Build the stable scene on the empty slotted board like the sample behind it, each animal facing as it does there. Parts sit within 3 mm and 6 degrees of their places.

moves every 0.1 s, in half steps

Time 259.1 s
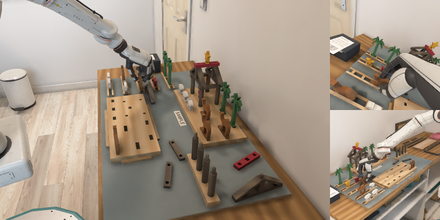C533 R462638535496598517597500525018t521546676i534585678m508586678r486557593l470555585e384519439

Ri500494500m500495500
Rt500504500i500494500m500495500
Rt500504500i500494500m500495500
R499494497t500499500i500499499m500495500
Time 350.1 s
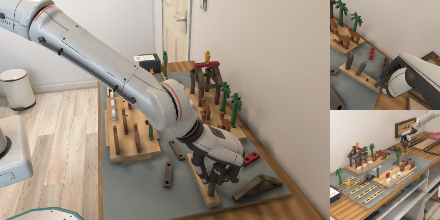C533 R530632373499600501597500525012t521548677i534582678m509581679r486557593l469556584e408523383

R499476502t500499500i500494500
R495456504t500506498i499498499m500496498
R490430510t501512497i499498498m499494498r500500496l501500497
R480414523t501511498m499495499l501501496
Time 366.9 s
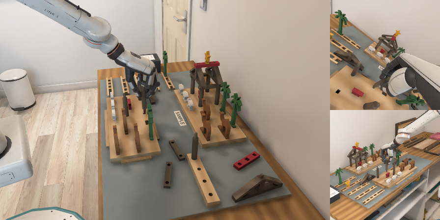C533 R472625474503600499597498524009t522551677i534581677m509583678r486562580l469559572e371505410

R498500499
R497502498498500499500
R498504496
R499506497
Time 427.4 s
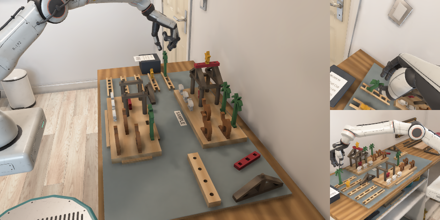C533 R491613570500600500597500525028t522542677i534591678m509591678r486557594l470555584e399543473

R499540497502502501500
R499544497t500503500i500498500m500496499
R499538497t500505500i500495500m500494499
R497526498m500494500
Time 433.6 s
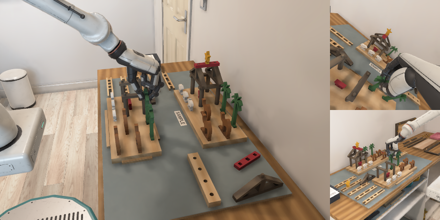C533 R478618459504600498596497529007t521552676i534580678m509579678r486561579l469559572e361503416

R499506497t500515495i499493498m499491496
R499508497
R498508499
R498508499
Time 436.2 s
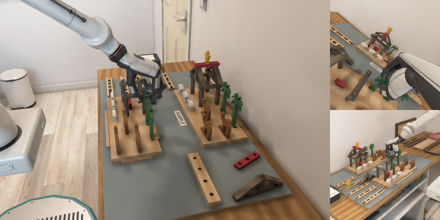C533 R478621458504600498596497529029t521541677i534591678m509591678r486558589l469556583e362503416

Rr500500503l501500502
R499490497
R499474497r500500503
R507454492500502500500t501496500i500504500m500504500r500499502
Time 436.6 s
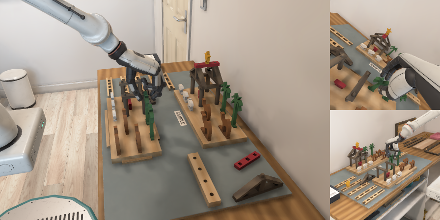C533 R478617458504600498596497528029t521541677i534591678m509591678r486558592l470556585e361503416

R517436482500508500500
R535434467502516501500r500499501
R555454448503528502500t500499500
R572480433503534502500
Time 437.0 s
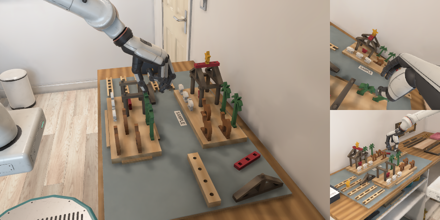C533 R487606450503600500599497513037t522538677i534595678m509595678r486557594l470556585e360503415

R580500428503538502500
R581510426504540500500
R579516425503538499500
R579516425501538498500
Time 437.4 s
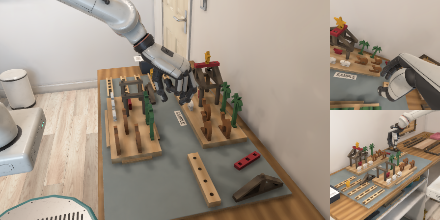C533 R505608434501600503599500484037t522537677i534595678m509595678r486557594l470556585e374505417

R579514425502540497500
R579514425502540497500
R580514423502540497500
R579514425502538497500
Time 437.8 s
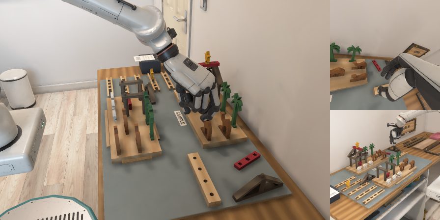C533 R523611418503600506589500455037t522537677i534595678m509595678r486557594l470556585e390510416

R580514428502538497500
R581516426502540497500
R578516427501540494500
R579514425501540494500
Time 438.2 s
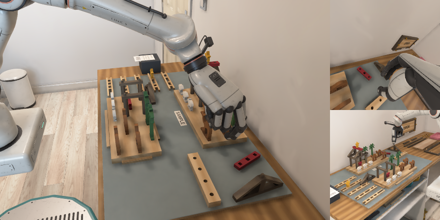C533 R541615402506600508572501431037t522537677i534595678m509595678r486557594l470556585e408521415

R578514427500538496500
R574516429500538496500
R570518436500534496500
R564522444500532496500
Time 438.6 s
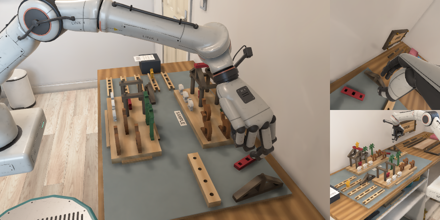C533 R557618388509599507551502414037t522537677i534595678m509595678r486557594l470556585e425538411

R555534451500528496500
R547548458500522496500
R529550473498514495500
R511540488498506496500
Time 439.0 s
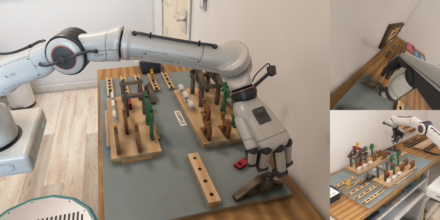C533 R566628380512599506538501408037t522537677i534595678m509595678r486557594l470556585e436558409

R503518499
hold
hold
hold
hold
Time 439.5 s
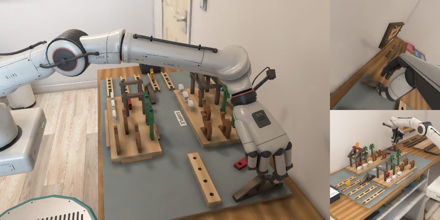C533 R566630380513599506538500408037t522537677i534595678m509595678r486557594l470556585e437560409

hold
hold
R496498502
hold
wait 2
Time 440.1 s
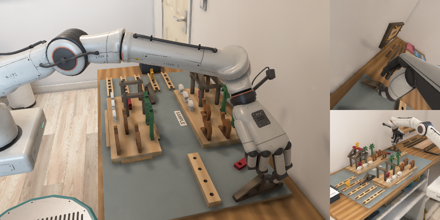C533 R566630381513599506538500408037t522537677i534595678m509595678r486557594l470556585e437559409

R496508500500502500500
R493520501
R494532503
R496534502
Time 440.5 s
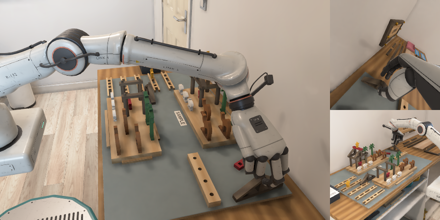C533 R565635381513599506538501407037t522537677i534595678m509595678r486557594l470556585e437559410

R497532501
R498524499
hold
R497500501
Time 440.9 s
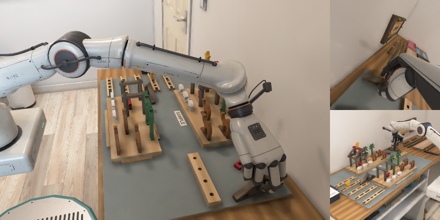C533 R565639381513599506538500407037t522537677i534595678m509595678r486557594l470556585e437561410

hold
R497498501t500504500i500496500m500496500
Rt500506500i500494500m500494500
Ri500494500m500494500
Rt500505500i500494500m500494500
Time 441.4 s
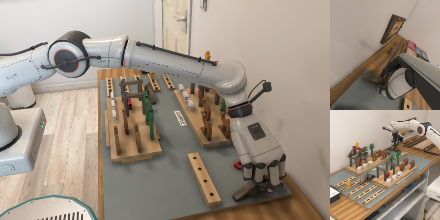C533 R565639381513599506538500407026t522543677i534590678m509590679r486557594l470556585e437561410

Rt500505500i500494500m500494500
Ri500494500m500494500
Rt500505500i499494500m500494500
Rt500503499i499498499m500497499
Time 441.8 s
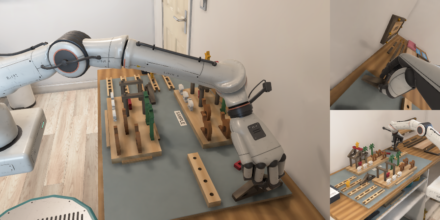C533 R565639381513599506538500407017t522546677i534584679m509584679r486557594l470556585e437561410

Rt500510497i499496498m500496497r499500497l500500498
Rt501517495i499493497m499493496r500500496l501500496
Rt501519494i499491497m499492496r500500496
Rm499491496r500500496l501501496
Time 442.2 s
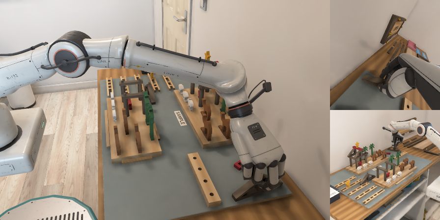C533 R565639381513599506538500407015t521547677i534584678m509584678r486557590l470556581e437561410

Ri498491497r500500496l501501496
Rr500500496
Rr500501496l500501497
R497494501r500501496l500501497
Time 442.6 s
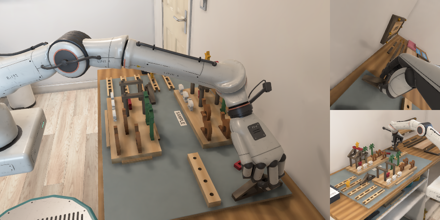C533 R565639381513599506538500407015t521548676i534584678m508584678r486557585l470557577e437561410

R496480502
R493460505r499501497l500501497
R483436513500494500500
R470420524500490500500
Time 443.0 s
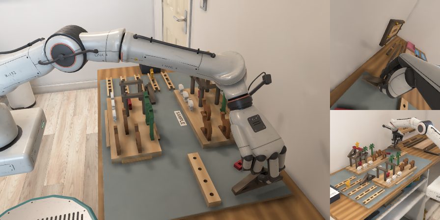C533 R564632382513599506539500408015t521548676i534584678m508584678r486558581l469559574e435555410

R455416539500484500500r500502498l500501499
R444424551500480500500
R434434559500476500500
R428442563501474503500r499502499
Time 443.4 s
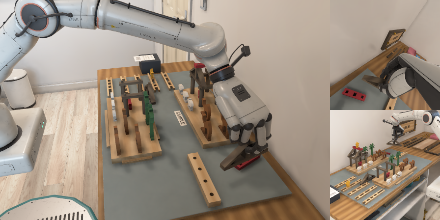C533 R553615392513599507552499415015t521548676i534584678m508584678r486560580l469560573e421533413

R423452567501474503500
R423458571502472501500
R420464572502472501500
R418466573501470503500
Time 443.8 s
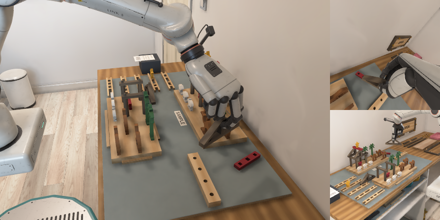C533 R536606408511599510569499427015t521548676i534584678m508584678r485561579l469560573e402517416

R418472573501470503500
R418474576501470503500
R418478576502470504500
R419480574502470504500
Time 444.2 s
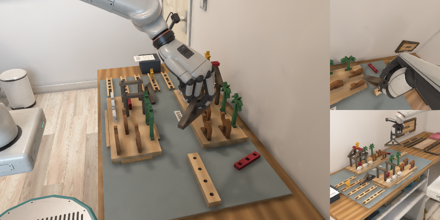C533 R518601424508599511583499444015t521548676i534584678m508584678r485561579l469560573e384508417

R418482576502470501500
R418482576502470501500
R419482574502470504500
R419482574502470504500
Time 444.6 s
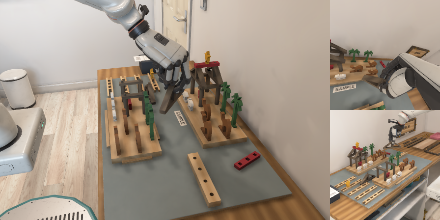C533 R500597440506599513593499464015t521548676i534584678m508584678r485561579l469560573e367504416

R417484577502468504500
R417484577501468503500
R420482577502468501500
R421484575503470502500
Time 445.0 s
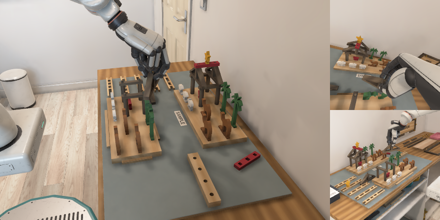C533 R481594457503599513599499487015t521548676i534584678m508584678r485561579l469560573e353503413

R420488577502470504500
R417492577502468504500
R417502577502468504500
R421516575502470504500
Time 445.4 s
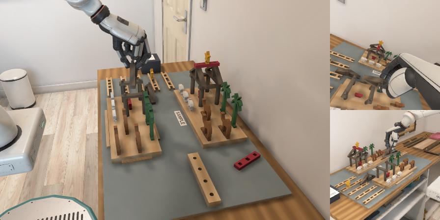C533 R463593473500599514599499510015t521548676i534584678m508584678r485561579l469560573e344503408

R437538563502476504500
R452554549502480504500
R472554530502488504500
R488542514
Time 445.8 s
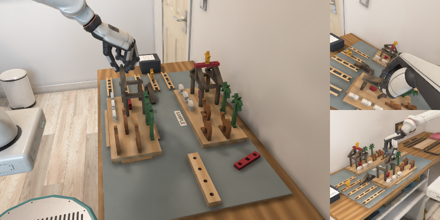C533 R452603483496599513597500524015t521548676i534584678m508584678r485561579l469560573e344503407

R498522503502498501500
R501508498
R501500498
hold
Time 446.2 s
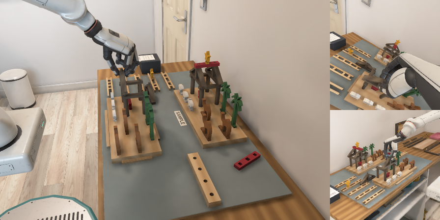C533 R452606484496599514597500525015t521548676i534584678m508584678r485561579l469560573e345503407

hold
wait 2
R502500497
hold
hold
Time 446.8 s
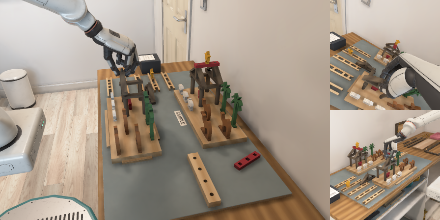C533 R452606484496599514597501525015t521548676i534584678m508584678r485561579l469560573e345503408

hold
hold
R498502495
R498506495502498501500
R499506497
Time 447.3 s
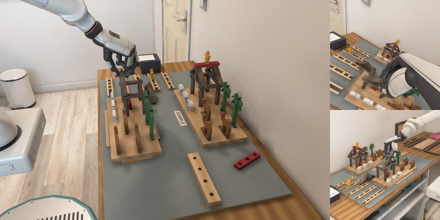C533 R452607483495599514597501526015t521548676i534584678m508584678r485561579l469560573e345503408

R499504497
R499504497
R499504497
R500506500
